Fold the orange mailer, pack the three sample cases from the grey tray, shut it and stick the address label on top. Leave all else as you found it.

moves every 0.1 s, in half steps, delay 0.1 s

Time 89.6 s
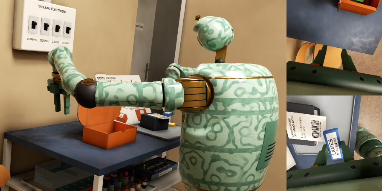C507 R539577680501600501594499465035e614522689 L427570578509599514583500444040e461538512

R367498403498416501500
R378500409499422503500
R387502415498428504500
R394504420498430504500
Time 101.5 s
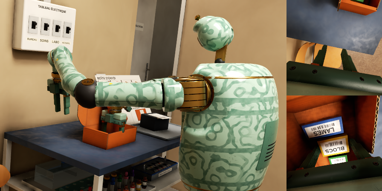C507 R475604624500600500584500445083e540538653 L427570578510599514583500444040e461538512

R500420500
R500396500
R505394504500502500486
R524406520496512501500
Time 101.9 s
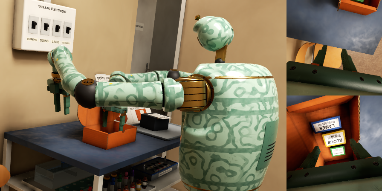C507 R475588624499600500584501445082e540530654 L427570578510599514583500444040e461538512

R548424542494526502477 L501498502
R576442574490538502500 L505494514
R591448595488544504494 L508490526
R579458606490536502500 L512486535
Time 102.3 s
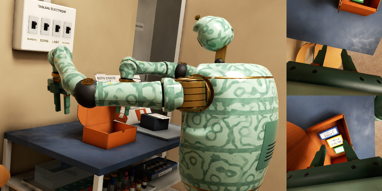C507 R486573635496600495571499430041e550521666 L427570579510599514583500444040e461538513

R552464607494518502500 L514484541
R509468608498492501500 L512484542500498500500
R473474609503470501500 L512486542
R451480597504456499500 L510486539
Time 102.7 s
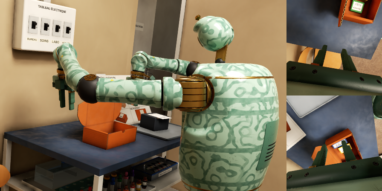C507 R493565657494599491567498426041e566518678 L430567588510599514584499445040e461535520

R447486581506454501500 L509488530
R464492547504470502500 L504492517
R487498516
R499500503503498501500
